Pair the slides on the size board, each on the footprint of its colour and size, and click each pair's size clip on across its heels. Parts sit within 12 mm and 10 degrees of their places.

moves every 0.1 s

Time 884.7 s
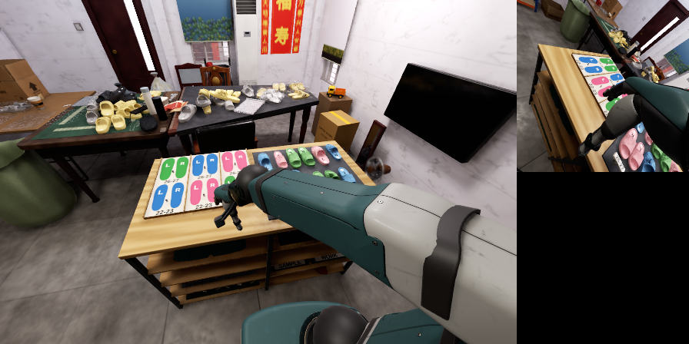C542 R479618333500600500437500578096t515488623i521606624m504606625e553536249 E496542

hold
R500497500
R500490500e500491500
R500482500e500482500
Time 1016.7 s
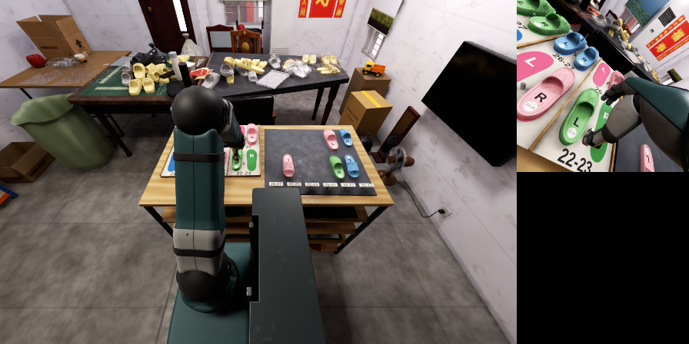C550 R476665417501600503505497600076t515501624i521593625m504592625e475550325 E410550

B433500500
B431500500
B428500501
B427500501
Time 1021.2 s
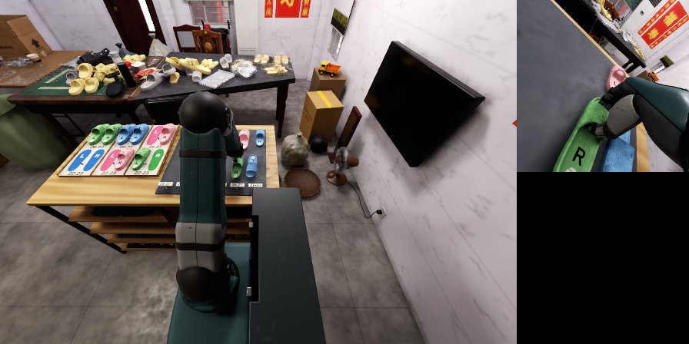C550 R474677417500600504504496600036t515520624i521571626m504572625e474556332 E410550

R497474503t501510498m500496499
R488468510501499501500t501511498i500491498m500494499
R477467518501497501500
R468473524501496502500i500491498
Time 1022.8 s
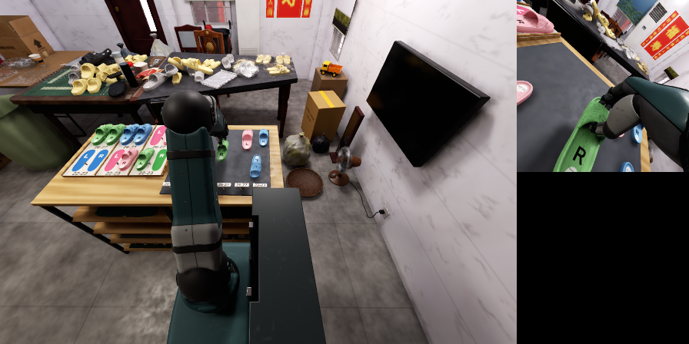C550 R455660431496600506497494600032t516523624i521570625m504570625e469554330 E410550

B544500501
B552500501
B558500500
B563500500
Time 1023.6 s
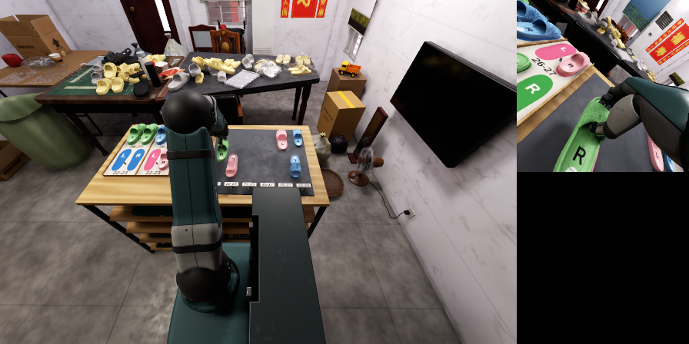C550 R455660431496600506497494600032t516523624i521570625m504570625e471554330 E410550

B564500501
B559500501
B553500500
B546500500
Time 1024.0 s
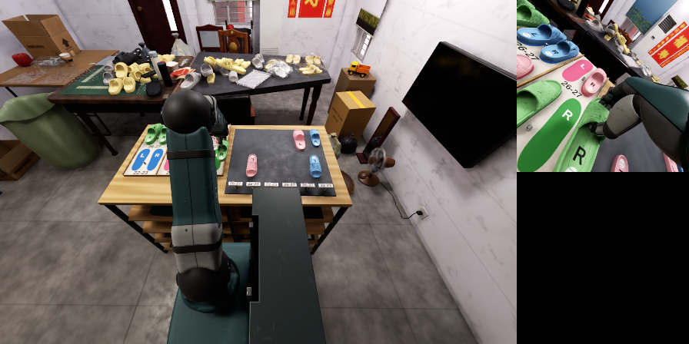C550 R455660431496600506497494600032t516523624i521570625m504570625e470554330 E410550

B537500500
B528500500
B517500500
B507500500
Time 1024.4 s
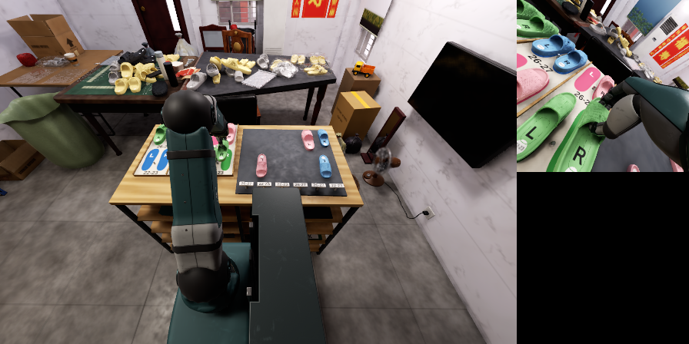C550 R455660431496600506497494600032t516523624i521570625m504570625e468554330 E410550

hold
hold
hold
hold
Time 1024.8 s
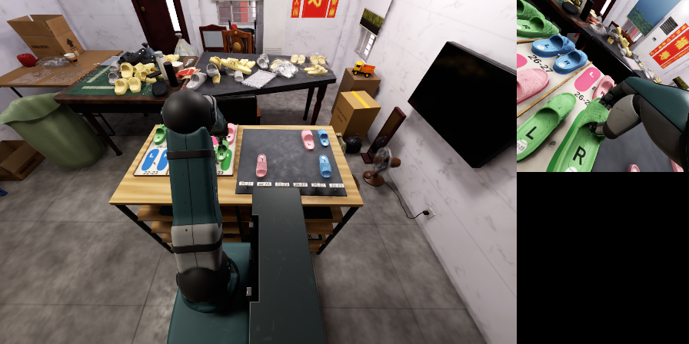C550 R455660431496600506497494600032t516523624i521570625m504570625e467554330 E410550

hold
R501502501
R502506502
R504512502499500499500
R504517502
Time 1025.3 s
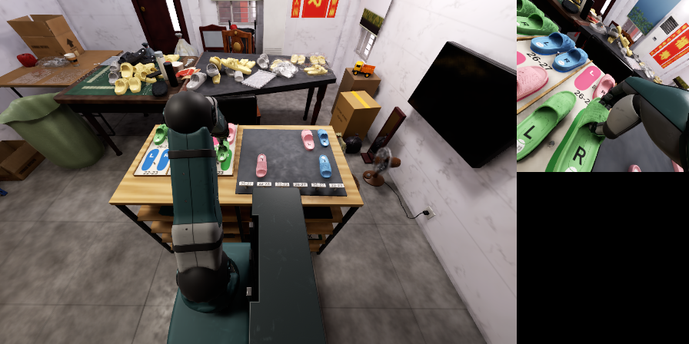C550 R456662431496600505497494600032t516523624i521570625m504570625e467555332 E410550

R503520502
R501521501
R501521500
R500520500
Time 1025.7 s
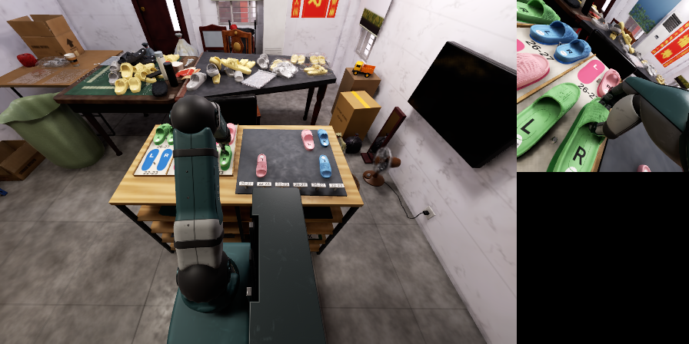C550 R457671432497600505497495600032t516523624i521570625m504570625e467560336 E410550

R500515500
R500510500
R500504500
hold
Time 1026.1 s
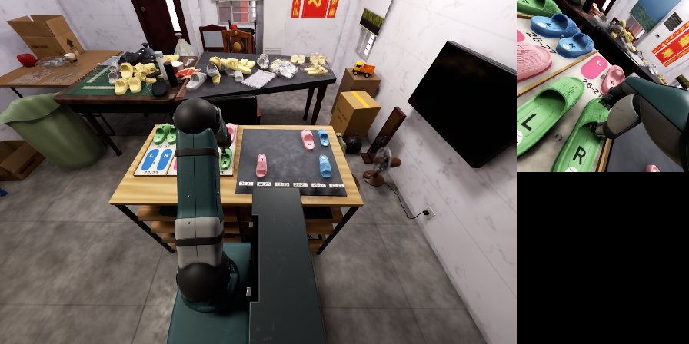C550 R457676432497600505497495600032t516523624i521570625m504570625e467563339 E410550

hold
R500499499t500504499i500495499m500497499
Rt500501500i500499500m500499500
R500499500t500498500i500502500m500502500
R500499500t500496500i500505500m500505500
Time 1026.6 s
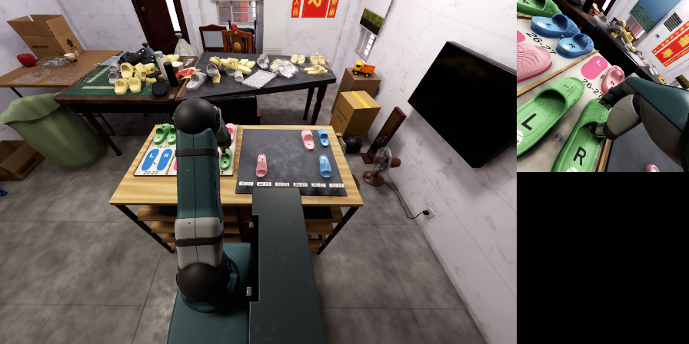C550 R457676432497600505497495600035t515521624i521572626m504571626e467562338 E410550

R500499500t500489501i500511500m500513500
R500498500t500476500i500522499m500523499
R500493500t500482500i500517499m500518499
R500486501t500490500i500510500m500510500
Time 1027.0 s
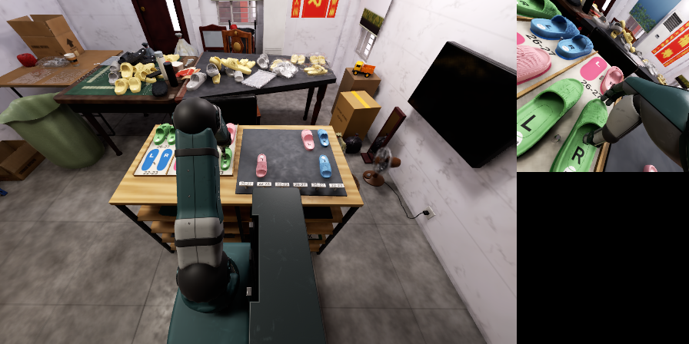C550 R457674432497600505497495600076t515501624i521592625m504592625e467562338 E410550

R501476507m500502500
R504468516
R508467532501501499500
R512471547i500499500
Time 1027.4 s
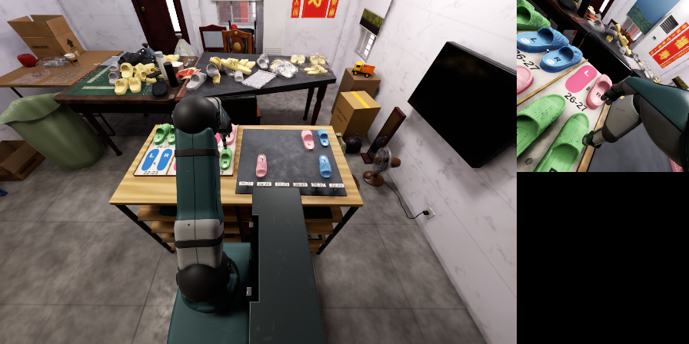C550 R459661442497600506498494600077t515501625i521593626m504593625e468560337 E410550

R515484557501501499500
R518496560502501498500
R518508557
R516515549502501499500
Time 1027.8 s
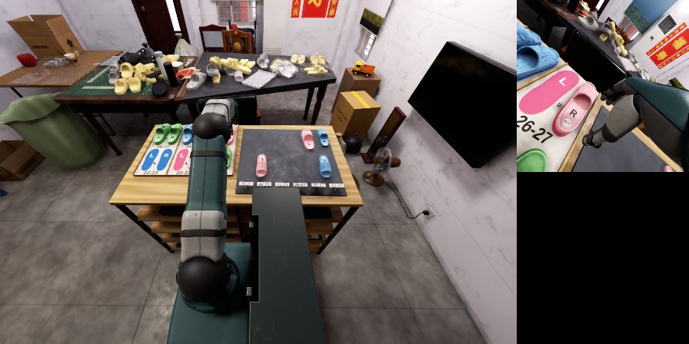C550 R466660466500600507499493600076t515501625i521592626m504593625e470578349 E410550

R512515532
R507510516
R503504506502500500500
hold
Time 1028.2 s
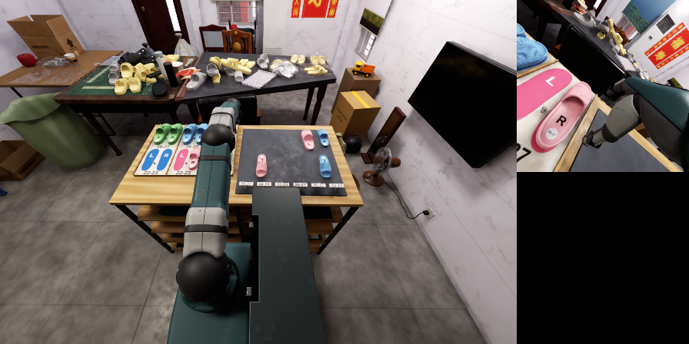C550 R468664473500600508500492600076t515501625i521592626m504593625e472591354 E410550

R500501500
hold
hold
B495500500
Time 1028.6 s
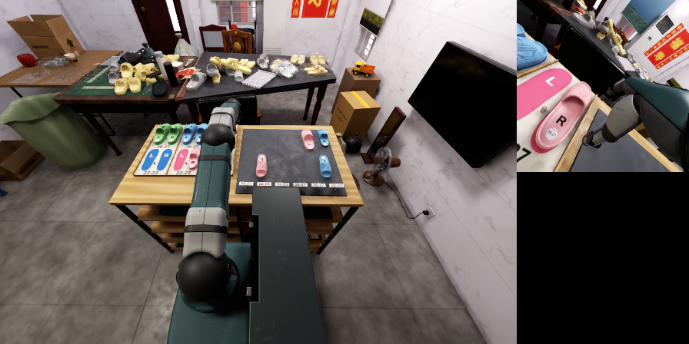C550 R468664473500600509500491600076t515501625i521592626m504593625e472591354 E410550

B487500500
B477500500
B468500500
B459500500
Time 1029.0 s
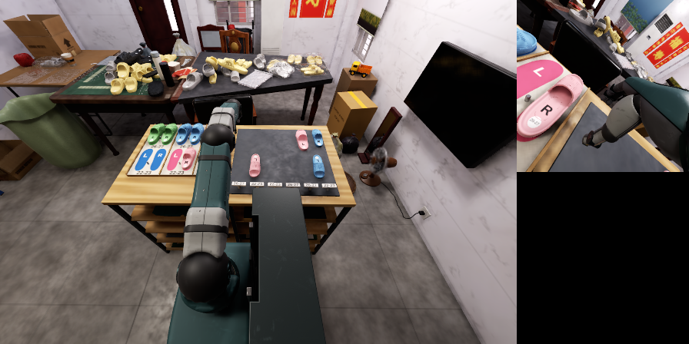C550 R469664473500600509500491600076t515501625i521592626m504593625e470591354 E410550

B452500500
B446500500
B440500500
B435500500
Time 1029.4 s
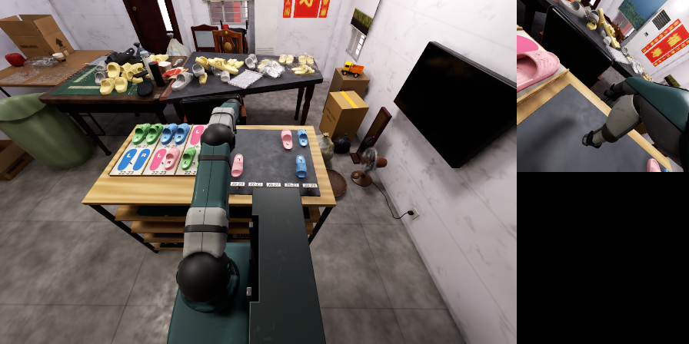C550 R469664473500600509500491600076t515501625i521592626m504593625e469591354 E410550

B432500500
B430500500
B429500500
B431500500
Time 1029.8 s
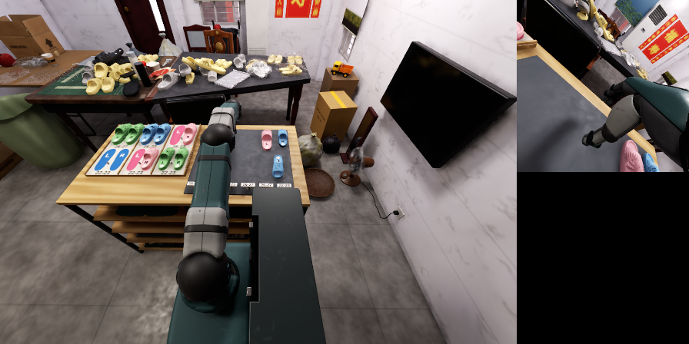C550 R468664473500600509500491600076t515501625i521592626m504593625e468591354 E410550

B433500500
B436500500
B440500500
B447500500
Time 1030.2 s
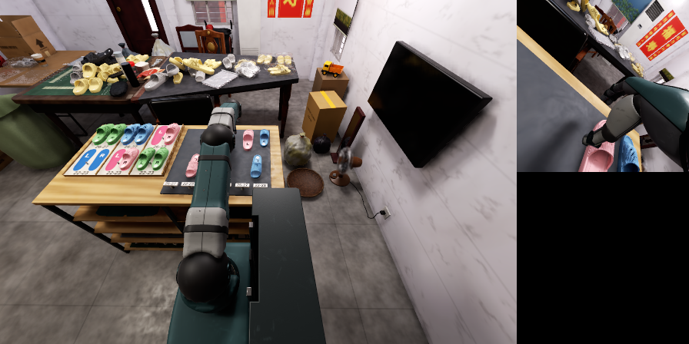C550 R468664473500600509500491600076t515501625i521592626m504593625e468591354 E410550

B454500500
B461500500
B469500500
B479500500
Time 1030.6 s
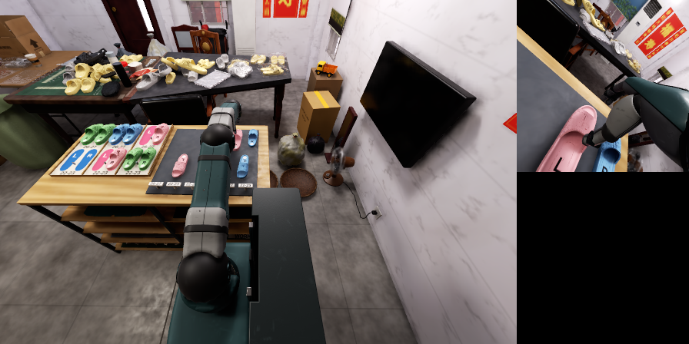C550 R468664473500600509500491600076t515501625i521592626m504593625e470591354 E410550

B488500500
hold
hold
hold
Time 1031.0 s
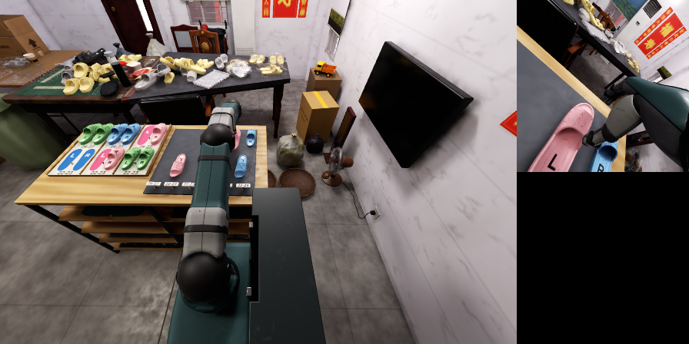C550 R468664473500600509500491600076t515501625i521592626m504593625e472591354 E410550

hold
hold
R498500500
R496500499
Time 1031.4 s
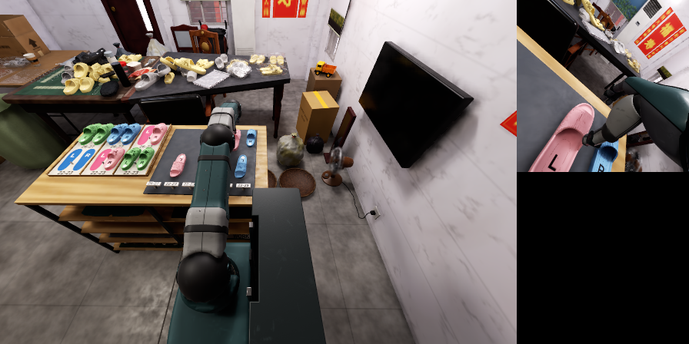C550 R468664473500600509500491600076t515501625i521592626m504593625e472591354 E410550

R494504499
R493508499
R494514499500500500500
R497518500500500500500
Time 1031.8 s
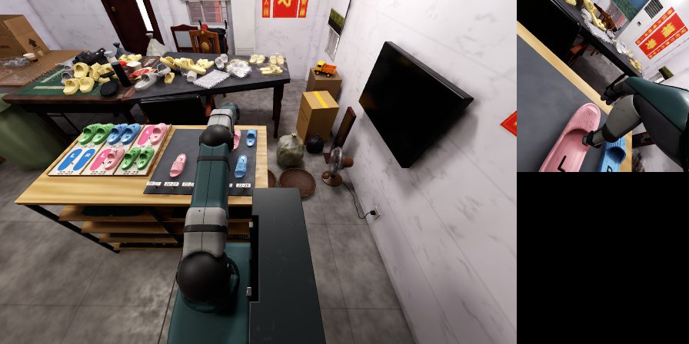C550 R465668472499600509499491600076t515501625i521592626m504593625e471592355 E410550

R499521500
R499520500
R499515500
R500509499
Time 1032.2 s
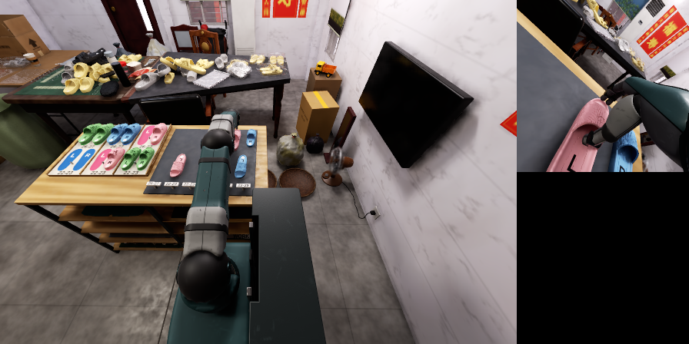C550 R465676473499600509499491600076t515501625i521592626m504593625e470597356 E410550

R501504500
R501501500
R500500500
hold
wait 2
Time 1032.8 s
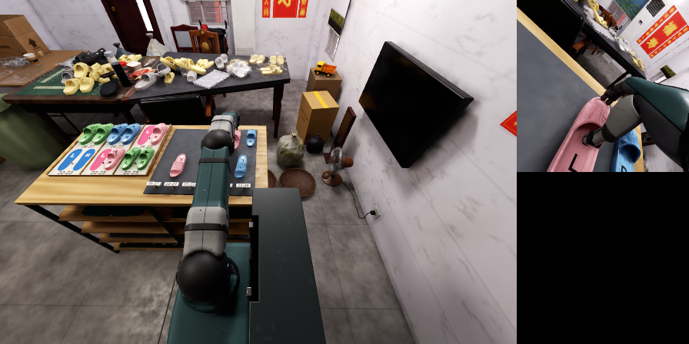C550 R465677473499600509499491600076t515501625i521592626m504593625e471597356 E410550

R500500500t500511500i500489500m500488500
R500501500
Rt500510500i500489500m500488500
Rt500510500i500489500m500488500
